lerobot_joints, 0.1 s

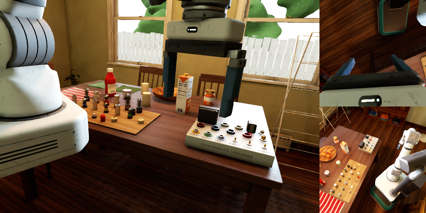R joints 62 11 125 0 45 -62, 249 -351 313, 0 0 -100, 0 100 0, 110. Torso joints 567. Base. Camera -4 -536 400, 65 69 -32, 74 -67 6
{"j1.pos": 61.7, "j2.pos": 10.6, "j3.pos": 124.7, "j4.pos": 0.1, "j5.pos": 44.7, "j6.pos": -61.7, "grip.pos": 100, "t1.pos": 566.8, "forward.pos": 0.0, "left.pos": 0.0, "turn_left.pos": 0.0}

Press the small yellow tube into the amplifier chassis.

{"j1.pos": 61.7, "j2.pos": 10.6, "j3.pos": 124.6, "j4.pos": 0.0, "j5.pos": 44.8, "j6.pos": -61.7, "grip.pos": 100, "t1.pos": 566.8, "forward.pos": 37.4, "left.pos": 0.0, "turn_left.pos": 0.0}
